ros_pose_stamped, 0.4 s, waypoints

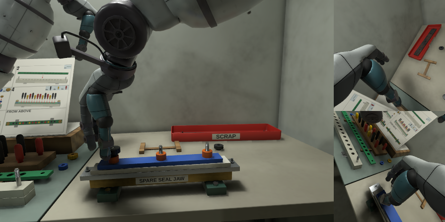R 502 171 102, 0 -1 -100, 34 94 -1, 50, tips 30 16 155, 34 86 155, 9 87 155. L 675 359 313, 0 0 -100, -100 0 0, 119, tips 21 14 152, 30 -130 154, 6 -130 154. Base. Camera 231 -173 242, 83 53 -17, 53 -85 -3
right_pose: {position: {x: 0.5024, y: 0.1708, z: 0.1017}, orientation: {x: 0.173, y: 0.985, z: -0.005, w: 0.001}}
right_gripper: {position: 0.0501}
right_thumb: {thumb_x: 0.0300, thumb_y: 0.0158, thumb_z: 0.1546}
right_index: {index_x: 0.0336, index_y: 0.0859, index_z: 0.1550}
right_middle: {middle_x: 0.0089, middle_y: 0.0865, middle_z: 0.1548}
left_pose: {position: {x: 0.6753, y: 0.3592, z: 0.3134}, orientation: {x: -0.707, y: 0.707, z: 0.000, w: 0.000}}
left_gripper: {position: 0.1190}
left_thumb: {thumb_x: 0.0214, thumb_y: 0.0135, thumb_z: 0.1519}
left_index: {index_x: 0.0299, index_y: -0.1296, index_z: 0.1536}
left_middle: {middle_x: 0.0058, middle_y: -0.1301, middle_z: 0.1545}
base: {forward: 0.0000, left: 0.0000, turn_left: 0.000}

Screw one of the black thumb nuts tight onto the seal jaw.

right_pose: {position: {x: 0.5207, y: 0.1695, z: 0.1002}, orientation: {x: 0.137, y: 0.991, z: -0.002, w: 0.002}}
right_gripper: {position: 0.0267}
right_thumb: {thumb_x: 0.0220, thumb_y: 0.0395, thumb_z: 0.1515}
right_index: {index_x: 0.0335, index_y: 0.0859, index_z: 0.1550}
right_middle: {middle_x: 0.0089, middle_y: 0.0865, middle_z: 0.1549}
left_pose: {position: {x: 0.6763, y: 0.3599, z: 0.3124}, orientation: {x: -0.707, y: 0.707, z: 0.000, w: 0.000}}
